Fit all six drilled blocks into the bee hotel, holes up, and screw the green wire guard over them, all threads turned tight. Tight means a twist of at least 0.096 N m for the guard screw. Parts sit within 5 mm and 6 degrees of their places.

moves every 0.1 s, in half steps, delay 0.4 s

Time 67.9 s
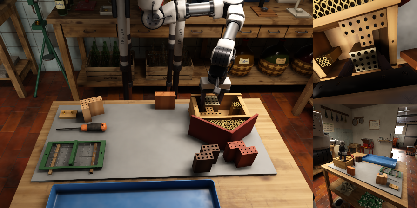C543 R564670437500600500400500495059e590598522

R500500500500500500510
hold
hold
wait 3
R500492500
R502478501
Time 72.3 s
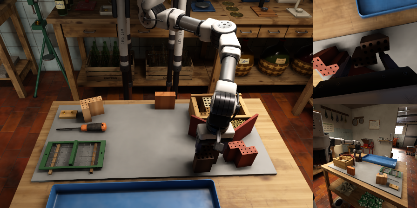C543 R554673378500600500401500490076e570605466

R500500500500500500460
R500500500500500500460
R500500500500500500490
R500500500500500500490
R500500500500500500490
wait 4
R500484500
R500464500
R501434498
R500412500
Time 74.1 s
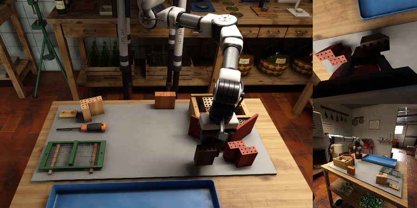C543 R554659378500600500401500490059e570599467

R546472582500432500500
R548488587500428500500
R546490586500428500500e537484587
R549490585500428500500
R549490585500428500500
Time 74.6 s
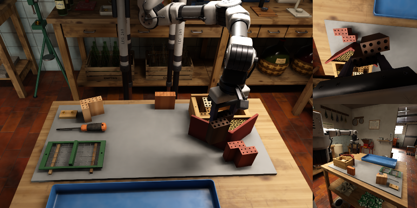C543 R561639389501600500409500459059e573587476

R549490585500428500500
R547492584500428500500
R545494583500428500500e518504583
R544500579500432500500e517516579
R533520556499452502500
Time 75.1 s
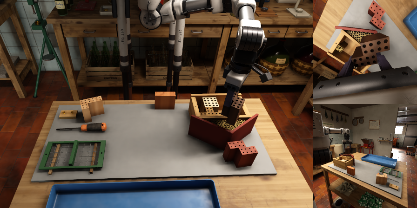C543 R573637411501600500451500413059e582582498

R519540533502472501500
R507548513
R503540503
R500522500
R498508499498500499500
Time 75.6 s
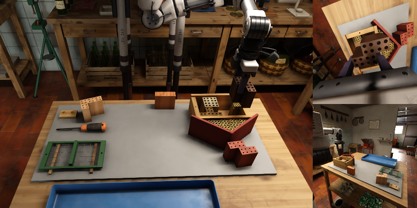C543 R583639429500600499503499400059e586582519

hold
hold
R498504499
R496512501
R496522501
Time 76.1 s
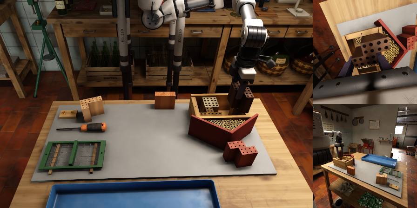C543 R583646430500600500506500400059e587585520

R497526501
R498532499
R500538500
R500552500
R500562500
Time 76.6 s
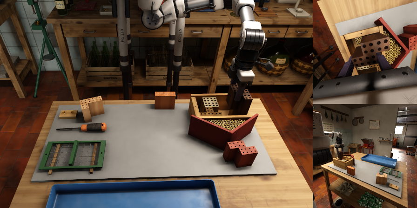C543 R583649430500600500506500400059e587586520

R500566500
R500562500
R499548502
R500532500
R500516500
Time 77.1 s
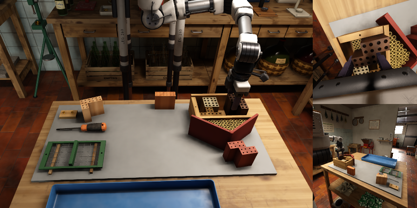C543 R583662430500600500506500400059e589591519

hold
hold
R500502500500500500510
hold
hold
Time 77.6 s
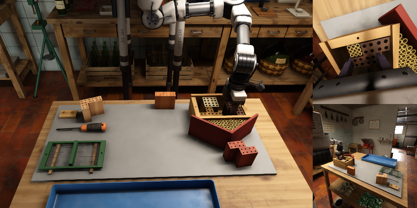C543 R583671430500600500506500400059e590596518

hold
R500500500
hold
R500496500
R500484500
R500466500
R502438501
R495420503500500500496
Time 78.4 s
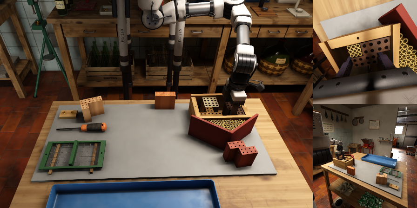C543 R583671430500600500506500400069e590597518

R465434512
R430462522500502500493
R405486529e496486511
R396496532
R393502533501502503496
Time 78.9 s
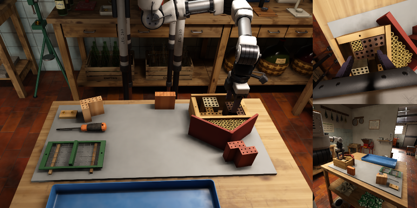C543 R582660430500600500506500400069e589591519

R395502534501502503493
R395500534
R395500534500500500497
R393500533500502500500
R394502531500502500497
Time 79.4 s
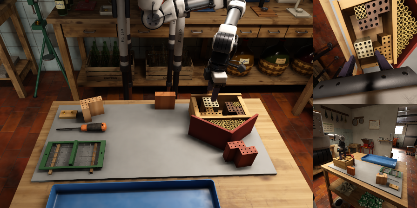C543 R560655437501600500504500400058e587585522

R400502531e492490458
R409502528
R430500522501502503500
R451500516
R474500509
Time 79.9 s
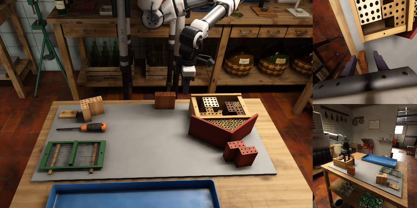C543 R533656445501600500503500400049e585580517

hold
hold
hold
R500514500
R498530499
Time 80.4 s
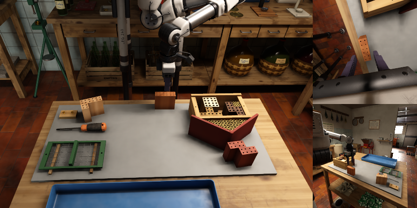C543 R517656451500600500502500400049e583578508

R498546499500498500500
R498554499
R498550499
R500536500
R500518500
hold
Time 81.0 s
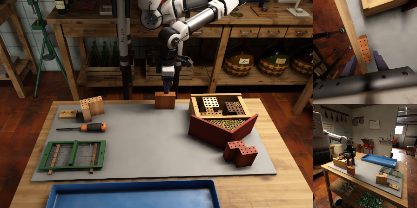C543 R517661451500600501503501400049e584580506

hold
R500500500500500500460
R500500500500500500460
R500500500500500500460
hold
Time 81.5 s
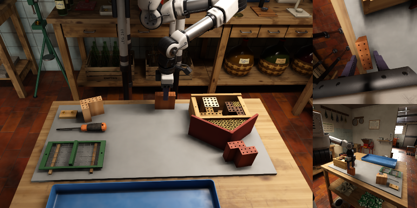C543 R516669450500600500503500400049e584584503

hold
R500500500500500500464
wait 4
R500484500
R501464498
R503434499498502499500
R506412495500508500500e504492528
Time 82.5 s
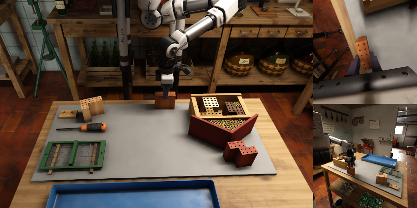C543 R516669450500600500503500400028e584584503

R520402490500524500500e511516531
R535406482500542500500e512522529
R550428474500558500500
R557452472500568500500
R560474469500574500500
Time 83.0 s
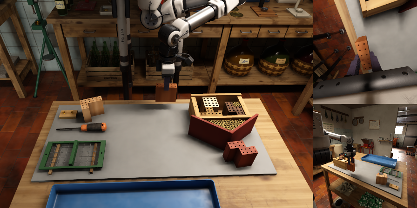C543 R517655450500600500499500400028e584580508

R560486469500574500500e506520508
R560494469500574500500e506520506
R560494469500574500500
R560496469500574500500
R560496469500574500500
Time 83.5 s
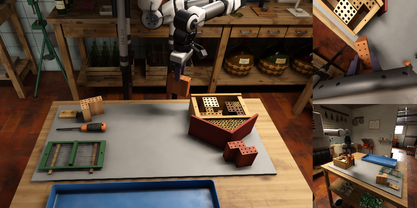C543 R530641443500600500447500415028e587586513

R558496470498572499500
R553496473498566499500
R538506480500548500500
R523514488500530500500
R510512495500514500500
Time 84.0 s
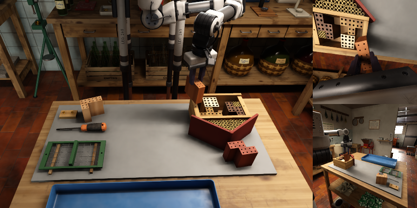C543 R546639435500600500407500464028e588593514

hold
R500500500
hold
hold
hold
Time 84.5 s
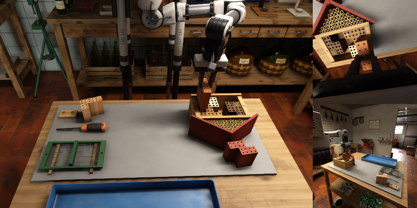C543 R553641432500600500400500494028e589597513

R497504501499502496500
R497510501
R497518501499500496500
R500524500
R500528500
R500530500
R500542500
R500554500
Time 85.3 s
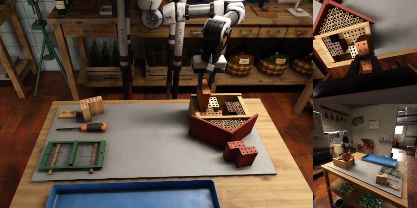C543 R553643432502600500400502495028e589597513

R499560502e503536503
R497558501e503536503
R499546502
R500530500
R500516500
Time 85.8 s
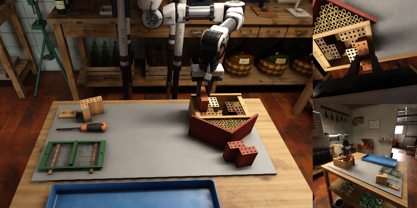C543 R553653432503600500400503494028e590602513

hold
hold
hold
R500500500500500500510
hold
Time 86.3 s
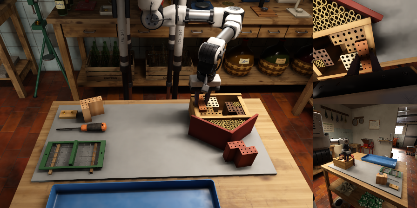C543 R553664432503600500400502494028e590608513

hold
hold
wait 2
R500490500
R500476500
R485464502500500500505
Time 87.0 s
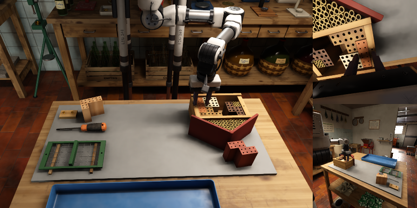C543 R553664432502600500400502494038e590608513

R455464503500498500500
R424472503500494500512
R400488504500492500500
R391498505500492500507
R387500506499492502500
R386500508501490503506e478498424
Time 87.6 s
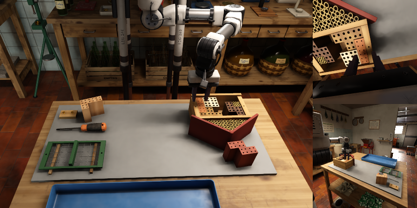C543 R549658432502600499400502494043e590605512

R386500508501490503500
R387500506499492502507
R387500506499492502500
R389500507500492500507
R389500507500490500500
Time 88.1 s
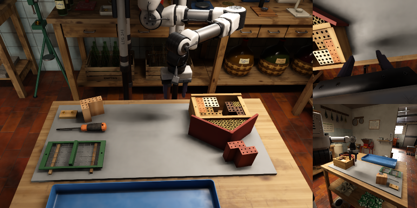C543 R522656434502600500401502486063e586602496

R387500506499490502507
R387500506499492502500
R389500507499492502507e420496416
R387500504499492502500e412496420
R387500504499490502507e406494426
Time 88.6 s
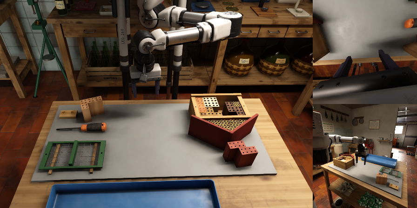C543 R493656435502600500402502479077e574598473

R387500506500490500500e402494431
R391500507500492500506
R395500507499492502500
R413500504499494502503
R436500503499496502500
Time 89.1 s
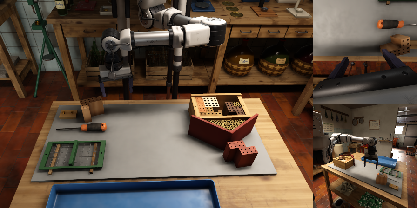C543 R464656437501600500404501471098e553596452

R463500503
R485500502500498500500
hold
hold
hold
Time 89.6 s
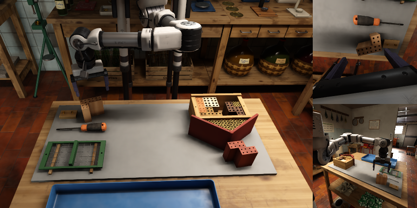C543 R440656438501600500406500465107e530595440

R499514497
R499528497
R499544497
R499552497
R498548499
R498536499499498502500
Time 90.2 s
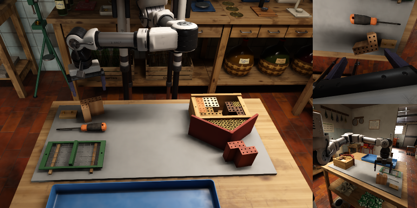C543 R438657438501600500407500464107e528595439

R500520500
hold
hold
R500500500500500500460
R500500500500500500460
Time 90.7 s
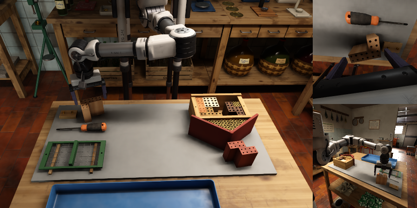C543 R438668437500600500407500464107e527600438

R500500500500500500460
R500500500500500500460
R500500500500500500460
R500500500500500500490
R500500500500500500490
R500500500500500500490
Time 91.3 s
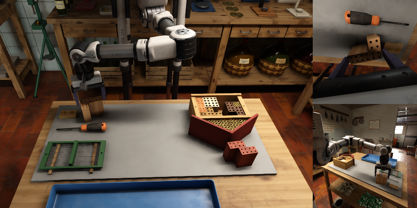C543 R438669438500600500407500463089e528601439

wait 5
R500482500
R500462500
R503434499
R507412498e508462509
R523400499500502500500e524460516
R546406500500504500500
R575428503500504500500
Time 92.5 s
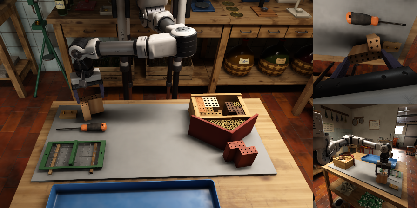C543 R438664438500600500407500463088e528599439

R594450502500506500500
R606474502500506500500
R611490501501506498500e599516559
R613498502501506498500
R613498502500508500500
